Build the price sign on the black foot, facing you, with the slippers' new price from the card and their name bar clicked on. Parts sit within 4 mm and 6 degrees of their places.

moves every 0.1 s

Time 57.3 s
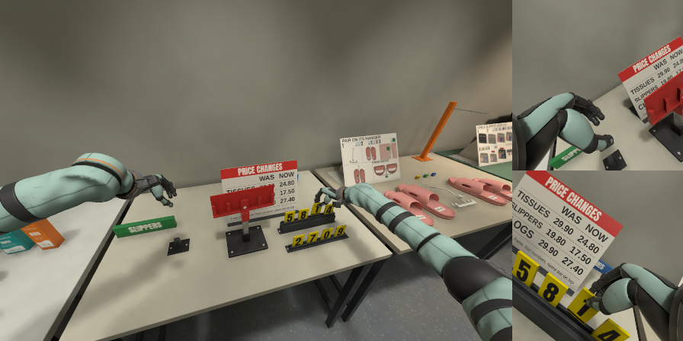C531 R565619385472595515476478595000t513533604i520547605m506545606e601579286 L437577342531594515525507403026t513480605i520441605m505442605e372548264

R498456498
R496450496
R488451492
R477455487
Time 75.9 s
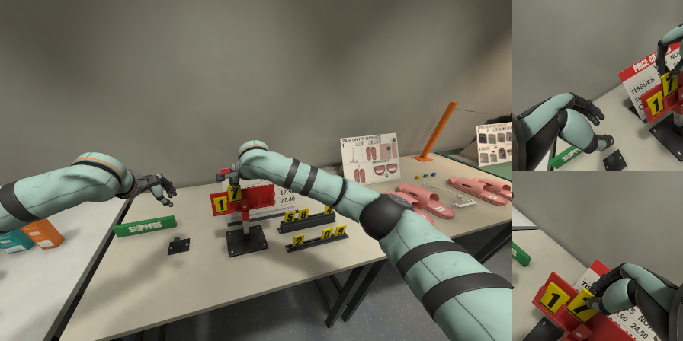C532 R480581362481598510475486596000t513533605i520546605m506545606e562557305 L437577342531594515525507403026t513480605i520441605m505442605e373548264

hold
hold
Rt501500500i500502500m501503500
Rt500499500
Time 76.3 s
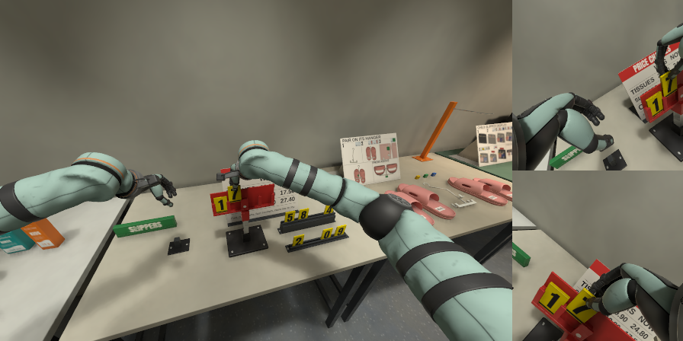C531 R480581362480598510475485596003t513532605i520547605m506547606e562557305 L437577342531594515525507403026t513480605i520441605m505442605e372548264

Rt500501500i499503500
Rt500501500i499503500m501503500
Ri500502500m500503500
Ri501502500
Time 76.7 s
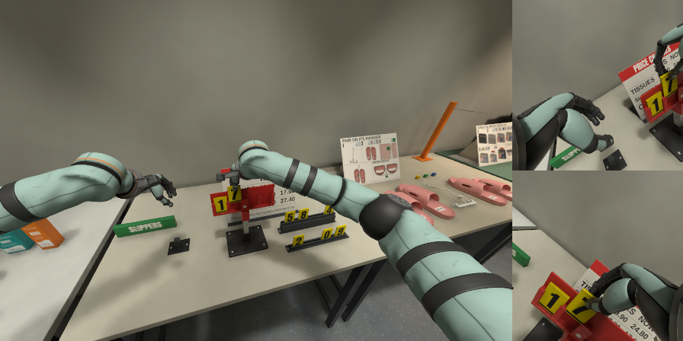C531 R480581362480598510475485596007t513531605i520550605m507550606e562557305 L437577342531594515525507403026t513480605i520441605m505442605e373548264

Ri501502500m500503500
Ri501502500
Ri501502500m500503500
Ri501502500m500503500
Ri501503500m501503500
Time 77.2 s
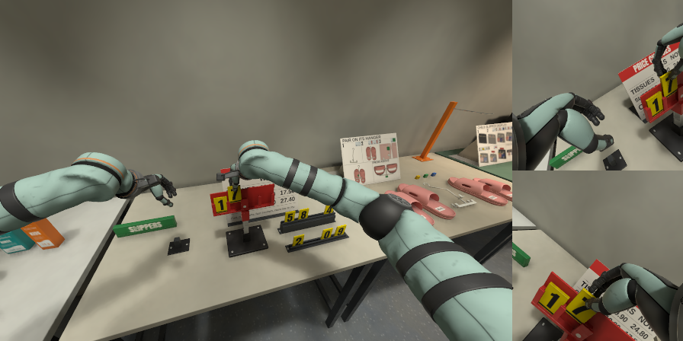C531 R480581362480598510475485596010t513531605i521552605m507553605e562557305 L437577342531594515525507403026t513480605i520441605m505442605e372548264

Rt500501500i500503500
R501499499
R501504499i500501500m500501500
R501510499t500501500
